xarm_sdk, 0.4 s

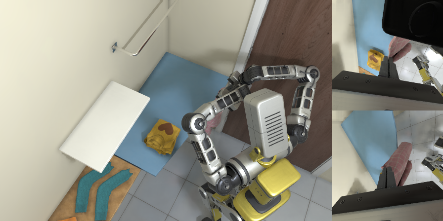R 428 -117 269, 38 29 -88, -81 -36 -47, 1. L 383 -14 260, 41 24 -88, -81 -36 -47, 2. Base. Camera -145 624 1554, 43 -27 -86, -53 -85 0
right.set_servo_cartesian([427.7, -117.3, 269.1, -151.8, 5.4, -63.2])
right.set_gripper_position(9)
left.set_servo_cartesian([382.8, -14.2, 260.5, -152.0, 2.9, -64.6])
left.set_gripper_position(15)
base.move(0.0, 0.0, 0.0)

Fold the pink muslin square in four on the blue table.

right.set_servo_cartesian([427.9, -117.3, 269.4, -151.8, 5.4, -63.3])
right.set_gripper_position(0)
left.set_servo_cartesian([382.8, -14.2, 260.5, -151.9, 2.9, -64.6])
left.set_gripper_position(0)
base.move(-0.1, 0.1, 0.0)
